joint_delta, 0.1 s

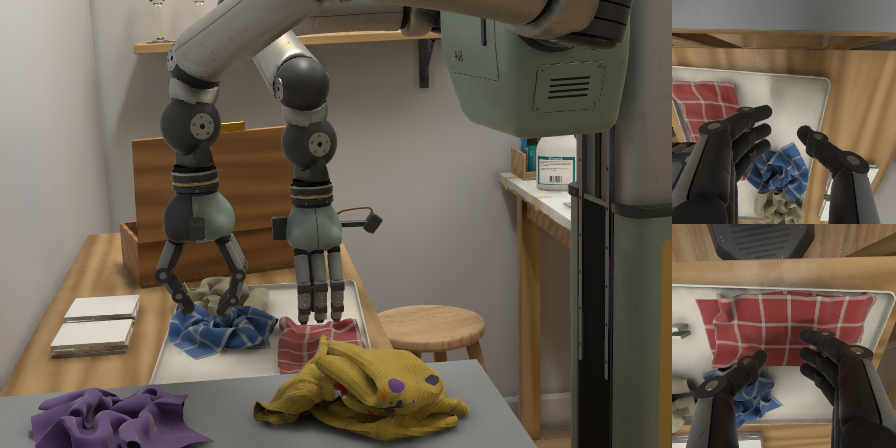R joints 92 3 -110 106 -69 -5 106, 390 45 72, 1 2 -100, 7 100 2, 36, tips 0 -28 145, 23 26 147, 0 26 147, -23 26 147. L joints 104 20 -121 92 -64 13 -29, 552 119 118, -1 1 -100, 98 -18 -1, 29, tips 0 25 145, 23 -22 147, 0 -22 146, -23 -23 147. Torso joints 716. Base. Camera 665 1471 511, -21 -95 -22, -97 22 -5

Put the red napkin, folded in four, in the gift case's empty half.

R492492507495493490553501t500500500i500500500m500501500r500500500 L501497500493499504497501t500500500i500500500m500500500r500500500 B500500500
